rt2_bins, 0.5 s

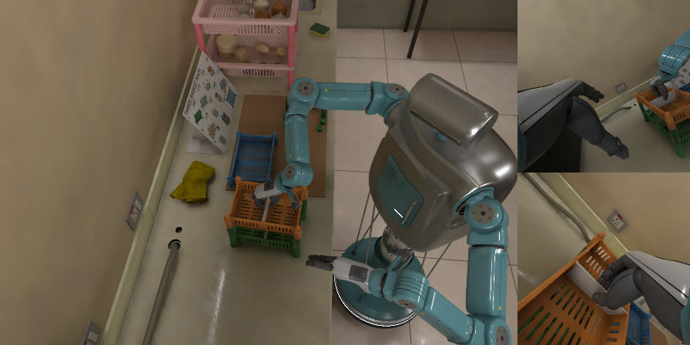R 539 -147 205, -1 -5 -100, 87 -48 1, 16, tips 15 31 124, 21 62 125, 4 62 125. L 483 201 395, 18 -50 -84, -79 44 -43, 96, tips 16 13 123, 21 -104 125, 4 -107 125. Base. Camera 749 546 1418, -16 -56 -81, -93 35 -6

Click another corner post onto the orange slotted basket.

0 101 80 159 129 128 127 165 128 121 128 128 136 128 128 136 128 128 128 128 128 128 128 0 128 128 128 128 128 128 128 128 128 128 128 128
